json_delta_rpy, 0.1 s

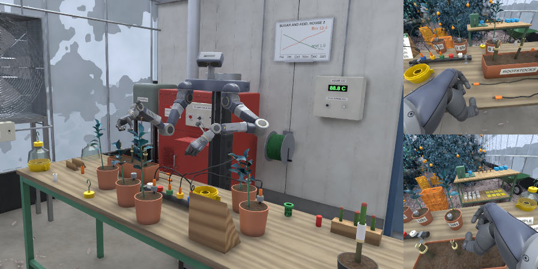R 695 -149 273, 32 63 -71, 93 -37 9, 13, tips 18 27 107, 17 67 108, 6 43 74, -10 40 66, -22 39 59. L 491 181 142, 17 -52 -83, -97 -23 -6, 13, tips 17 -27 107, 17 -67 108, 7 -44 74, -10 -40 66, -21 -39 59. Base. Camera 1974 1459 624, -77 -61 -18, -62 78 3

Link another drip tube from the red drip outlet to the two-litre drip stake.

{"base": {"forward": -2.5, "left": -1.2, "turn_left": -0.2}}
